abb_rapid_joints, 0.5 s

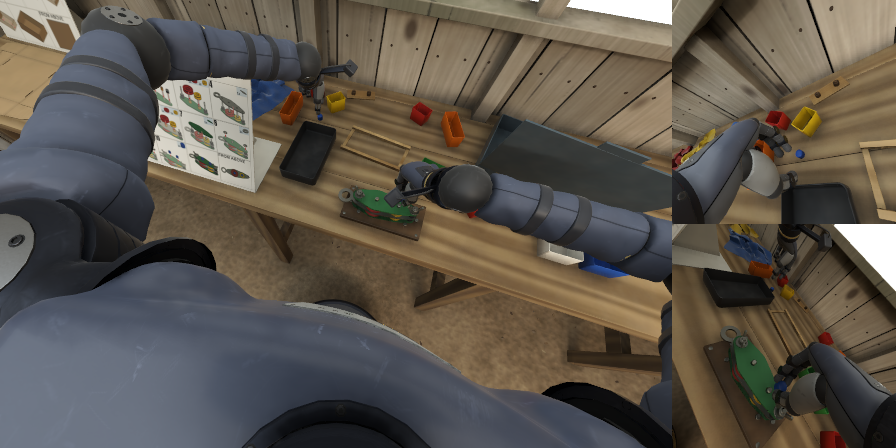R joints 66 36 -91 121 33 -68 63, 447 -31 959, 0 0 -100, 87 50 0, 9, tips 15 34 125, 24 56 126, 6 59 125, -10 43 56, -22 42 51. L joints 86 36 -113 71 55 -49 78, 691 283 935, 0 -1 -100, -94 -35 1, 28, tips 15 -25 124, 24 -68 125, 6 -68 125, -10 -40 66, -21 -39 60. Torso joints 792. Base. Head 20 66. Camera 107 20 1480, 38 14 -91, 33 -94 0
T_ROB_R: MoveAbsJ [65.6,36.1,-90.9,121.3,32.7,-68.2,63.5], vmax, fine, tool0;
T_ROB_R: g_MoveTo 9.0;
T_ROB_R: Set_thumb [15.0,33.9,124.7];
T_ROB_R: Set_index [23.5,56.4,125.6];
T_ROB_R: Set_middle [5.6,59.4,125.5];
T_ROB_R: Set_ring [-10.0,43.1,55.7];
T_ROB_R: Set_little [-22.1,42.2,50.7];
T_ROB_L: MoveAbsJ [85.7,36.1,-113.4,71.2,54.9,-48.9,78.4], vmax, fine, tool0;
T_ROB_L: g_MoveTo 27.9;
T_ROB_L: Set_thumb [15.0,-25.5,124.3];
T_ROB_L: Set_index [23.8,-68.4,124.9];
T_ROB_L: Set_middle [6.0,-68.3,124.9];
T_ROB_L: Set_ring [-9.8,-40.3,65.8];
T_ROB_L: Set_little [-21.0,-39.2,59.7];
Set_torso [792.0];
Set_base [0.0,0.0,0.0];
Set_head [19.5,65.9];

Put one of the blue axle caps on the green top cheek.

T_ROB_R: MoveAbsJ [65.4,36.1,-91.0,121.2,32.3,-68.0,63.5], vmax, fine, tool0;
T_ROB_R: g_MoveTo 0.0;
T_ROB_R: Set_thumb [16.8,50.2,119.6];
T_ROB_R: Set_index [22.4,49.0,123.1];
T_ROB_R: Set_middle [5.5,51.1,122.1];
T_ROB_R: Set_ring [-10.4,42.5,56.0];
T_ROB_R: Set_little [-21.7,42.2,50.6];
T_ROB_L: MoveAbsJ [79.8,27.1,-112.7,53.4,57.2,-48.1,80.9], vmax, fine, tool0;
T_ROB_L: Set_thumb [15.2,-25.4,124.2];
T_ROB_L: Set_index [23.8,-68.5,124.9];
T_ROB_L: Set_middle [6.0,-68.4,124.8];
T_ROB_L: Set_ring [-9.8,-40.4,65.9];
T_ROB_L: Set_little [-21.1,-39.2,59.4];
Set_torso [794.6];
